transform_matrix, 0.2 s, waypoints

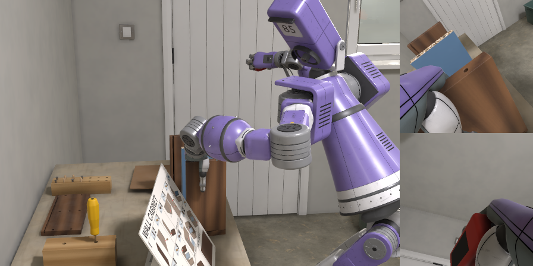R 539 -319 392, 66 -67 -34, 74 65 16, 33, tips 0 21 122, 24 65 125, 6 74 126, -14 66 121. L 271 375 170, -3 -4 -100, -71 71 0, 34, tips 14 -22 124, 21 -72 125, 4 -71 125, -12 -72 121. Base. Camera -685 1540 791, 61 -74 -29, -77 -64 -1
right matrix: -0.112 0.743 0.660 0.539 0.357 0.650 -0.671 -0.319 -0.927 0.161 -0.338 0.392; gripper: 0.033; thumb: 0.000 0.021 0.122; index: 0.024 0.065 0.125; middle: 0.006 0.074 0.126; ring: -0.014 0.066 0.121
left matrix: -0.708 -0.706 -0.033 0.271 -0.705 0.709 -0.036 0.375 0.049 -0.003 -0.999 0.170; gripper: 0.034; thumb: 0.014 -0.022 0.124; index: 0.021 -0.072 0.125; middle: 0.004 -0.071 0.125; ring: -0.012 -0.072 0.121
base: 0.000 0.000 0.000

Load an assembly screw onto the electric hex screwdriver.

right gripper: 0.018; thumb: 0.013 0.071 0.099; index: 0.020 0.038 0.113; middle: 0.006 0.054 0.119; ring: -0.011 0.058 0.119
left matrix: -0.708 -0.706 -0.032 0.271 -0.705 0.709 -0.037 0.375 0.049 -0.003 -0.999 0.191; thumb: 0.015 -0.022 0.124; index: 0.021 -0.071 0.125
